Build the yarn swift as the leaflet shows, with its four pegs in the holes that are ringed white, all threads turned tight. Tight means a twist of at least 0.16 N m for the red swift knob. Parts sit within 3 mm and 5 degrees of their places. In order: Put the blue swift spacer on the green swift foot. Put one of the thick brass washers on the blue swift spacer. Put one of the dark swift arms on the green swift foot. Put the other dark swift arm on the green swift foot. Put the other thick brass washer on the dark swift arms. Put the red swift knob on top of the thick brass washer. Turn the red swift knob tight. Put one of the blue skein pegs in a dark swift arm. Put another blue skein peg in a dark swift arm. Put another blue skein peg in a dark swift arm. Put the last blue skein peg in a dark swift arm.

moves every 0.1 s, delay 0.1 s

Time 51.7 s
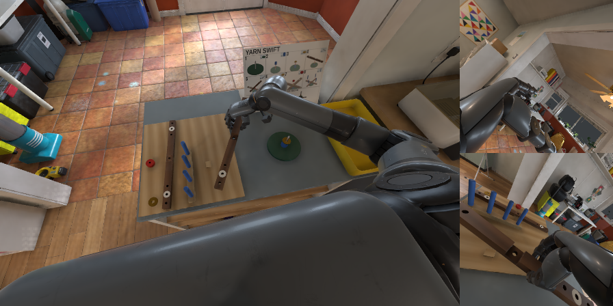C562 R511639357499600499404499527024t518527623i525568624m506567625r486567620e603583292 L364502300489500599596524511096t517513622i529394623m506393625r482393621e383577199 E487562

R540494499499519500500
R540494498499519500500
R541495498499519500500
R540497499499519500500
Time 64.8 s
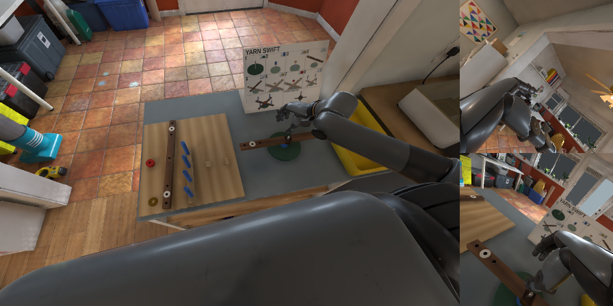C562 R551632354487599499460496591044t517516624i526577624m506578625r485578621e621572261 L364502300488500599596524511096t517513622i529394623m506393625r482393621e383576200 E487562

R444488496501484499500
R444490497501484500500
R443492497501484499500
R443493496500485499500
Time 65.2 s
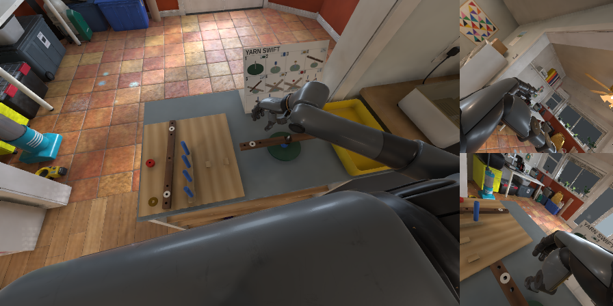C562 R527627353490599497440496580044t517516624i526577624m506578625r485578621e615577276 L364502300488500599596524511096t517513622i529394623m506393625r482393621e383576200 E487562

R443495496500485499500
R442497497501485499500
R442498496501485499500
R443500496501485500500
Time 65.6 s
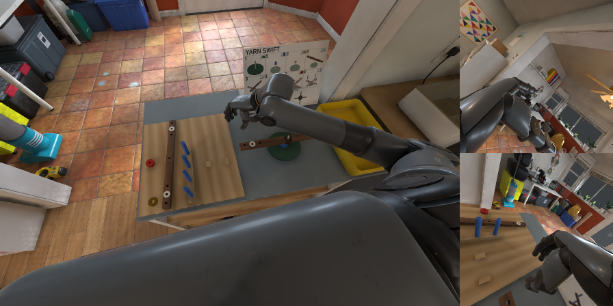C562 R500625351494600495422498562044t517516624i526577624m506578625r485578621e598586296 L364502300488500599596524511096t517513622i529394623m506393625r482393621e383576200 E487562

R443502496501484500500
R444503496502485500500
R443506496502485500500
R443509496501485500500
